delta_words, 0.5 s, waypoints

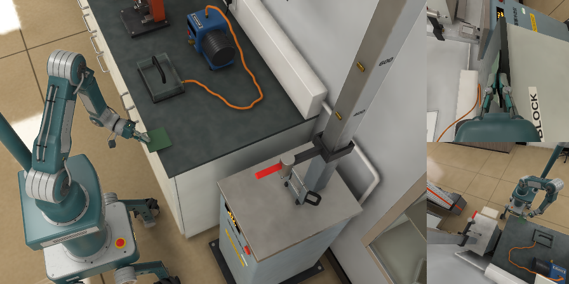R -259 1422 834, 88 25 -41, -34 93 -17, 4. Base. Camera 1439, 0 86 50, 100 0 0

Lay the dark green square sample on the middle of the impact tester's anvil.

R right 46 up 84 near 28 tipaway 0 close 4 B500500500
